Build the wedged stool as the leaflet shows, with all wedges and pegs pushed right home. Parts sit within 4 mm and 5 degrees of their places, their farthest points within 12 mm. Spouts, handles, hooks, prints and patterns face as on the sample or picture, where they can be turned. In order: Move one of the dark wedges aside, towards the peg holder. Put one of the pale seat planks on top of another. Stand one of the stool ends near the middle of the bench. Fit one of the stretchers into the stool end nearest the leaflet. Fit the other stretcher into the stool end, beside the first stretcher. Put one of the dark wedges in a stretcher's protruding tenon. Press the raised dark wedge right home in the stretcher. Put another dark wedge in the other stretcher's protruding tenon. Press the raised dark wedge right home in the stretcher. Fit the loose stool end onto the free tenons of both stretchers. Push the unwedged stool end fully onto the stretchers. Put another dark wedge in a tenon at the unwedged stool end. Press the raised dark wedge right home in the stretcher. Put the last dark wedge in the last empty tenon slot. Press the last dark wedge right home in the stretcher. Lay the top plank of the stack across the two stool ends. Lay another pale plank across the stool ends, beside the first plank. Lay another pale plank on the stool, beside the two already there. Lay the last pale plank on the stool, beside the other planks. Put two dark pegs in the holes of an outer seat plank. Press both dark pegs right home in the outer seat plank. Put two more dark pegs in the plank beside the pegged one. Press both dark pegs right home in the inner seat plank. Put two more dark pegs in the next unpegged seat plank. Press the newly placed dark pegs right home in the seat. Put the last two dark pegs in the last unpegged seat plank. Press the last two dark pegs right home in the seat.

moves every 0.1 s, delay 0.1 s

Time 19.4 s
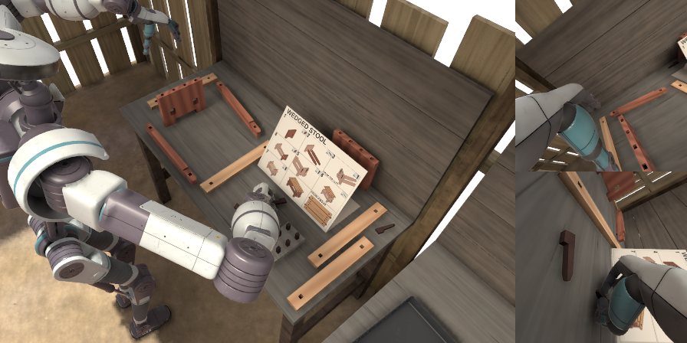C552 R511830463553584512481498598000t524545633i527574634m509555581e487712343 L399731589499600500421500439119t521514652i530370654m506370654e263688584

Rt501490501i499509501m500499503
R500501500t500489500i498512501m500499507
Rt500491501i498511501m500500507
Rt500494500i499507500m500500507
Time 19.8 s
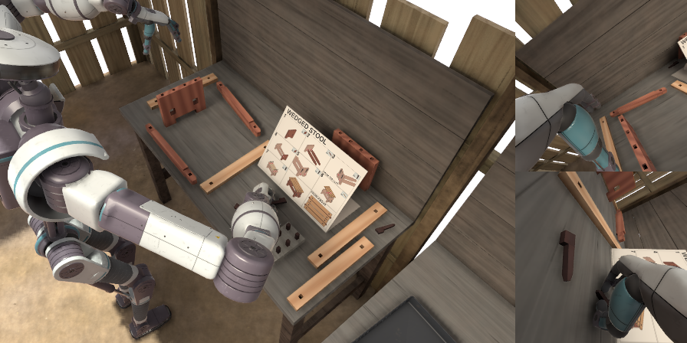C552 R511830463553584512481498598010t524537633i526582635m509554585e487712343 L399731589499600500421500439119t521514652i530370654m506370654e263688584

hold
Rt500499500i500497500m500500503
Rt500502500i500498500
Rt501505499i501496499m500500498
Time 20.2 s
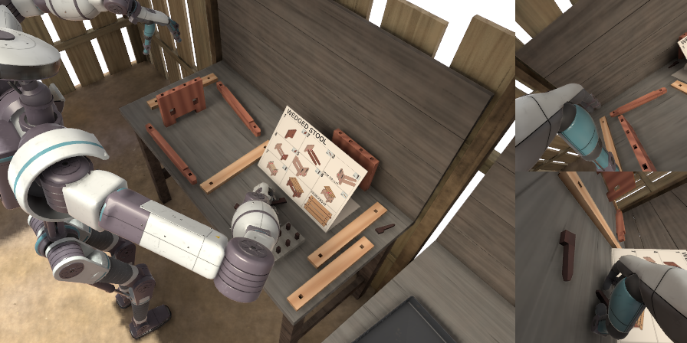C552 R511830463553584512481498598018t524532633i525587635m509554592e487712343 L399731589499600500421500439119t521514652i530370654m506370654e263688584

Rt501507498i501494498m500499496
hold
Rt500504499m500500496
Ri500498500m500500496
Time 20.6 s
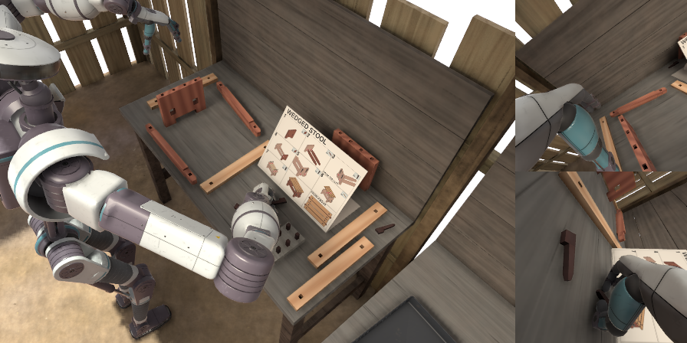C552 R511830463553584512481498598008t525539631i526581633m509554588e487712343 L399731589499600500421500439119t521514652i530370654m506370654e263688584

Rt500501500i500498500m500500496
Rt499493502i499502502m500500507
L501501499t500499500i500501500m500502500
R500496500t500494502 L503504496500502500500t500495501i500505501m500505500
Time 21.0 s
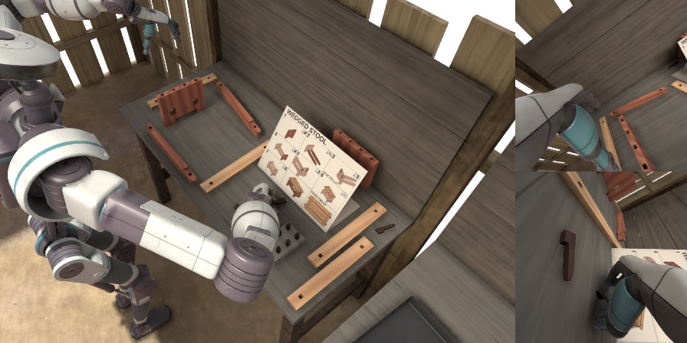C552 R511830463553584512481498598009t524537632i526580634m509553590e487712343 L399731589499600500421500439119t521514652i530371654m506370654e263688584

R500492500i499502501 L507508492500504500500t500492501i500508501m500508500
R501485500 L514515486500508500500t500490501i500509501m500510500
R502478500500501501500 L521522480500512500500t500490500i500509500m500511500
R503472499501504502500e500479494 L526528473500515500500t500490500i500510500m500511500
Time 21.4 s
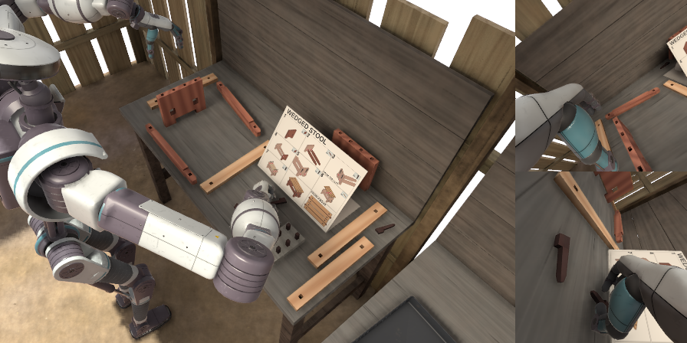C552 R511825463553584512481498598014t524534633i526583635m509554593e487709342 L403735584499600500416500446102t522503653i530381655m506380654e266688586

R505468500503507504500 L529532469500517500500t500490500i500510500m500510500
R508466500504510505500 L530533468499518500500t500490500i500510500m500510500
R511465499505513506500 L531532468499518499500t500495500i500508500m500505500e533502509
R511466499505515508500 L531533468500517499500t500496500i500503500m500505500e535502509
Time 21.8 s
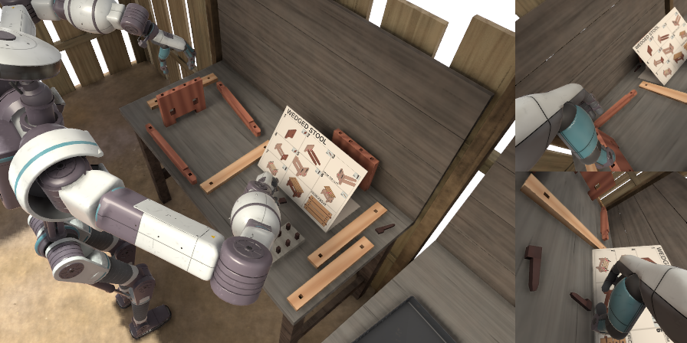C552 R514811463550586510493493599014t524534633i526583635m509554593e486702338 L416749571499600500405499469076t522491653i530394655m506394654e277690590

R512466499506516508500 L531533468500517499500t500496500i500502500
R513467499506516508500 L530534468499518500500t500488500i500507500m500504500
R513466499506516507500 L531533468499518499500t499500500i500501500m500501500
R513465499506516507500 L531532468500518499500t500495500i500504500m500503500e543509505
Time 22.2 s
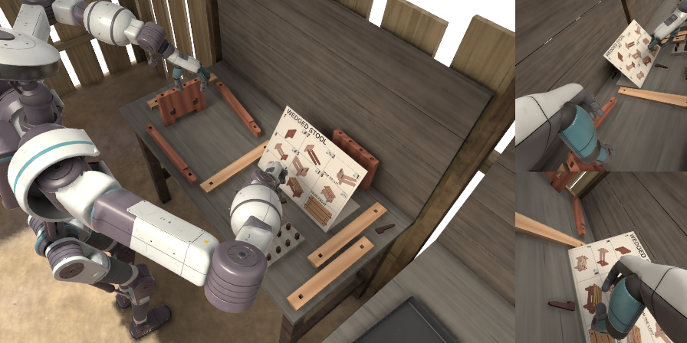C552 R518797462541591507517484597014t524534633i526583635m509554593e483697333 L429763557499600500400499495063t522483653i530400655m506398654e293693594

R512467499506516508500e496491492 L531533467500518499500t500504500i500498500m500499500e545509504
R512466499506516508500e496490494 L531532468499517499500t500502500m500499500e545511502
R512466499506516507500e496492494 L531533468499517500500m500499500e546513500
R513465499506516507500e496493494 L531533468500518499500e547513497
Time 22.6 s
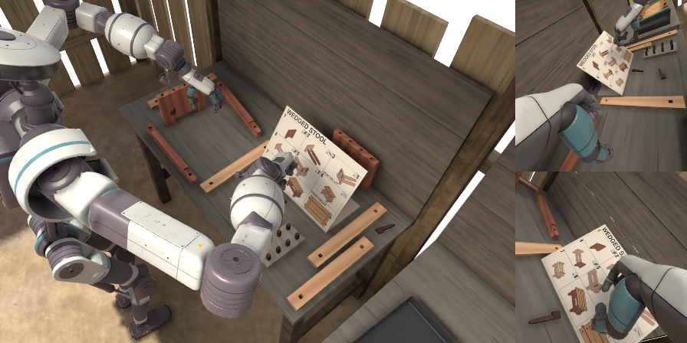C552 R523783462532595507542479588014t524534633i526583635m509554593e481693330 L442777544499600500402499521067t521485653i530399655m506398654e312697596

R513466498506516507500e497493496 L530534468500518499500
R512466498506516507500e498492498 L530533468500517499500
R512467498506516507500 L530533468499517500500
R511469499505514507500 L531531468499518499500
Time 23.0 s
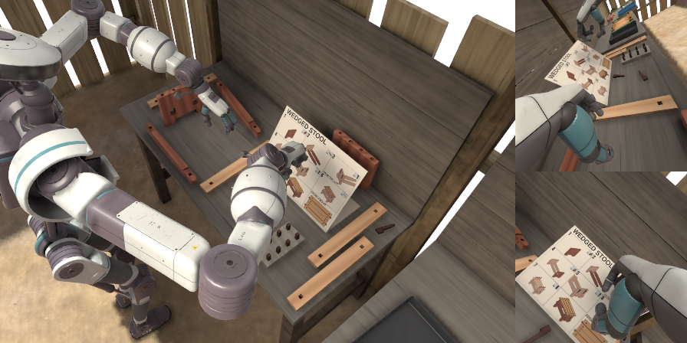C552 R528768461523597509564478573014t524534633i526583635m509554593e480690327 L455791530500600500411500546067t521486653i530399655m506398654e333703594

R509476499504512506500 L531532468500518499500
R507482499503508504500 L530533469500517499500e546522482
R505488499502505502500 L528532472500515500500
L522529477500512500500
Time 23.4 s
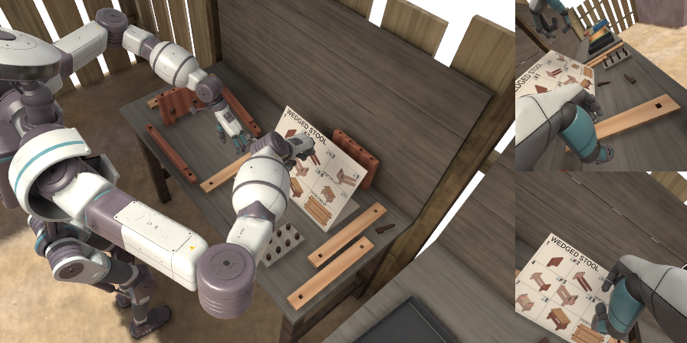C552 R531758461517598512576479561014t524534633i526583635m509554593e479688327 L468805516500600499426500567067t521486653i530399655m506398654e354712587

R500499500500501500500 L515524482500509499500
L509516491500505499500
L504510496500502499500
hold
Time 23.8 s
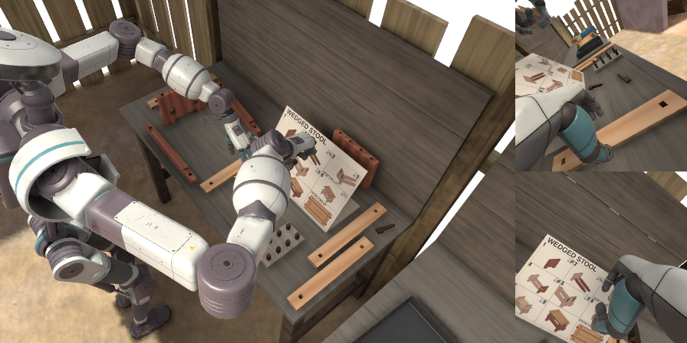C552 R532757461517598512577479560014t524534633i526583635m509554593e479688327 L475814510500600499434500575067t521486653i530399655m506398654e365721581

hold
R500501500
hold
hold
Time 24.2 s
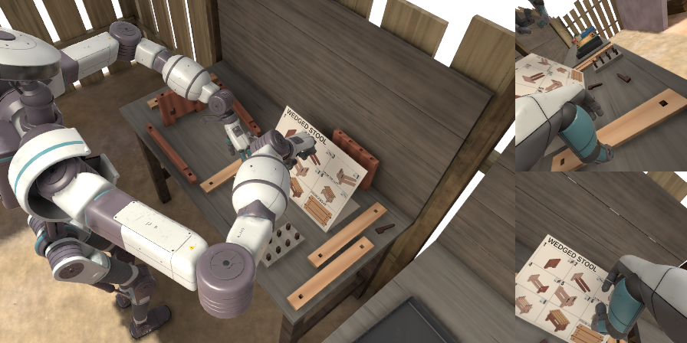C552 R532758461517598512577479560014t524534633i526583635m509554593e479688327 L475815510500600499434501575067t521486653i530399655m506398654e365722581

hold
L500502500
L500505500500501500500
L499508500
L499511500
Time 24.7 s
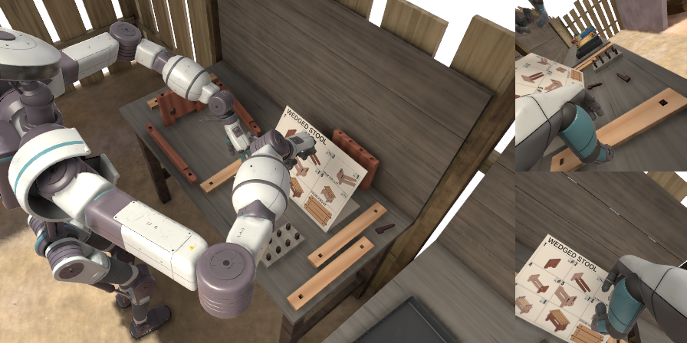C552 R532758461517598512577479560014t524534633i526583635m509554593e479688327 L475816510500600499434501575067t521486653i530399655m506398654e365723581

L499513499e503504497
L499515499500500501500
L499514499
L498514499
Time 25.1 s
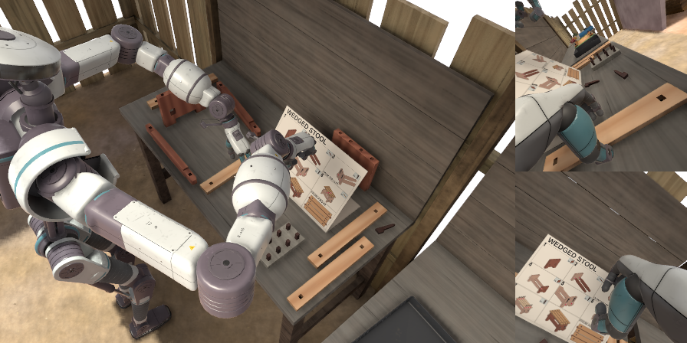C552 R532757461517598512577479560014t524534633i526583635m509554593e479688327 L474821510500600499435501576067t521486653i530399655m506398654e366725579

L499509500
L500505500
hold
L500501500
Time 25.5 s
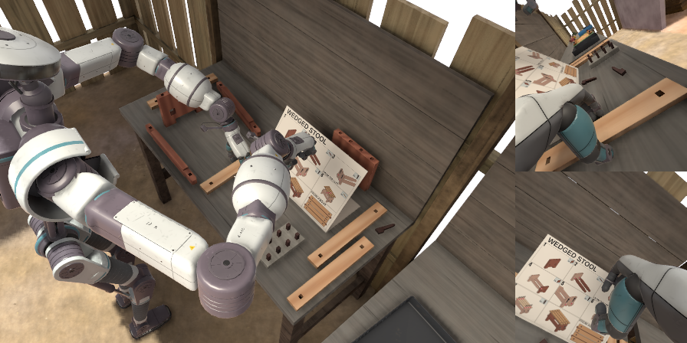C552 R532758461517598512577479560014t524534633i526583635m509554593e479688327 L474825509500600499435500576067t521486653i530399655m506398654e366727579

Lt500498500i500502500m500502500
Lt500494500i500505500m500505500
Lt500491500i500508500m500508500
Lt500490500i500510500m500510500
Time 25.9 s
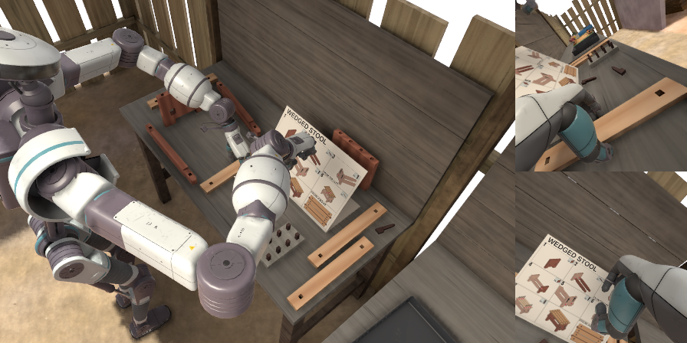C552 R532758461517598512577479560014t524534633i526583635m509554593e479688327 L474825509500600499435500576060t521482653i530402655m506401655e366728578

Lt500491500i500506500m500505500
Lt500502500i500506500m500505500
Lt500498499i500504499m500501499
Lt501489498i500509498m500504499
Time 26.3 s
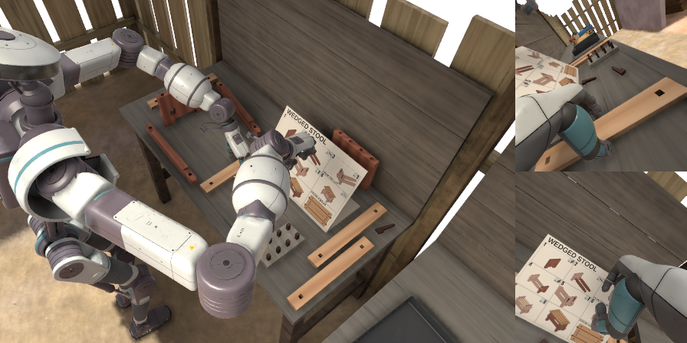C552 R532758461517598512577479560014t524534633i526583635m509554593e479688327 L474825509500600499435500576050t521479654i530409655m506408655e366728578

Lt502478496i500512497m500505498
Lt502478496i500513498
Lt502478496i500515497m500507499
hold
hold
Lm500507498
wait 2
Rt500497505i499505507
Rt500487515i497519517
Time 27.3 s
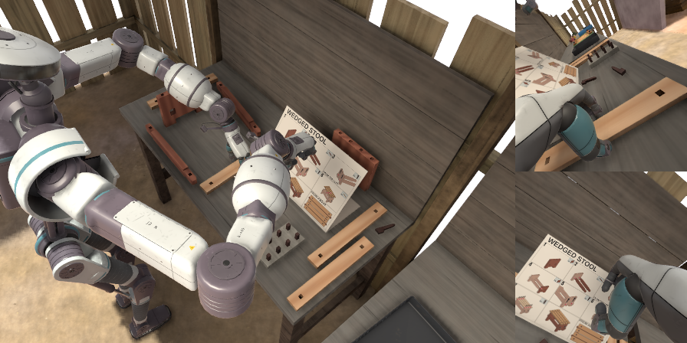C552 R532758461517598512577479560015t524533634i525583636m509554593e479688327 L474825509500600499435500576047t522477653i530410655m506409654e366728578

Rt501469519i496535517
Rt499464513i498534509
Rt498469503i500524500
Rt497483498
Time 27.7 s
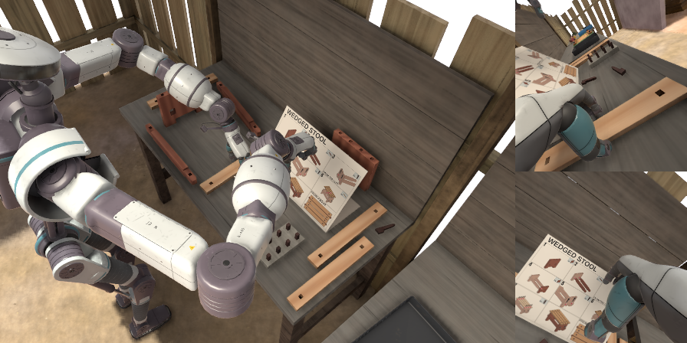C552 R532758461517598512577479560071t524498654i521624654m509554593e479688327 L474825509500600499435500576047t522477653i530410655m506409654e366728578

hold
hold
hold
R501494500t500501500i500498500 L500497500
R502486500t499504501i499495501 L499493500
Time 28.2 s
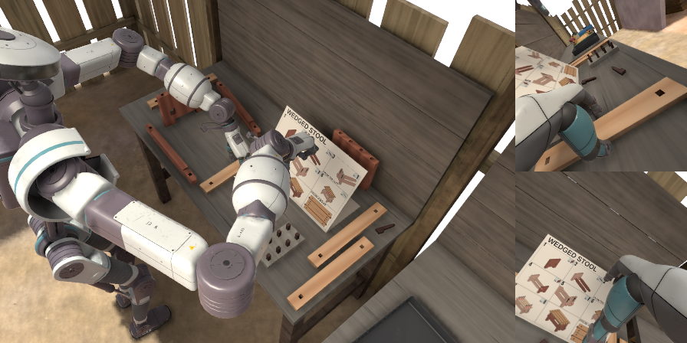C552 R532758461517598512577479560084t522487652i522628653m509554593e479688327 L474825509500600499435500576047t522477653i530410655m506409654e366728578

R503475501t499507501i499493501 L499485501
R504465502t500510501i500494500 L498476502e497485506
R508458504t500511500i500495498 L497464505e494478509
R513459507t500510500i500498498 L496456506500501500500e491475510
